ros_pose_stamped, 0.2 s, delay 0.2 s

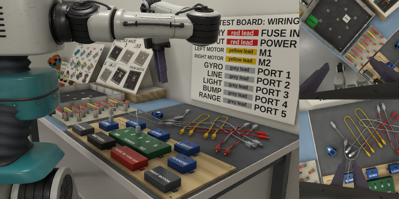R 309 -449 182, 6 -15 -99, -93 -37 0, 21. L 439 -43 330, 0 0 -100, 0 -100 0, 128. Base. Camera -709 -447 364, 97 4 -25, 4 -100 0
right_pose: {position: {x: 0.3095, y: -0.4494, z: 0.1816}, orientation: {x: 0.825, y: -0.560, z: 0.066, w: 0.045}}
right_gripper: {position: 0.0208}
left_pose: {position: {x: 0.4388, y: -0.0427, z: 0.3302}, orientation: {x: 1.000, y: 0.001, z: 0.000, w: 0.000}}
left_gripper: {position: 0.1280}
base: {forward: 0.0000, left: 0.0000, turn_left: 0.000}

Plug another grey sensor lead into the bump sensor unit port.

right_pose: {position: {x: 0.3342, y: -0.4772, z: 0.1517}, orientation: {x: 0.806, y: -0.544, z: 0.193, w: 0.129}}
left_pose: {position: {x: 0.4389, y: -0.0427, z: 0.3301}, orientation: {x: 1.000, y: 0.001, z: 0.000, w: 0.000}}
